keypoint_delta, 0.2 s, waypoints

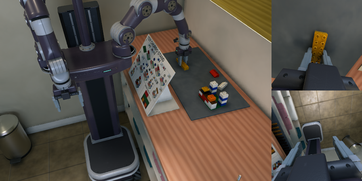R -343 751 766, 0 100 0, -96 0 -27, 94. L 264 947 1337, 0 100 0, -95 0 -32, 30. Base. Camera 975, -4 66 75, 100 6 0

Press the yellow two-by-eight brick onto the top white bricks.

R500500500500500500500500500 L500494500530499509472499490 B500500500
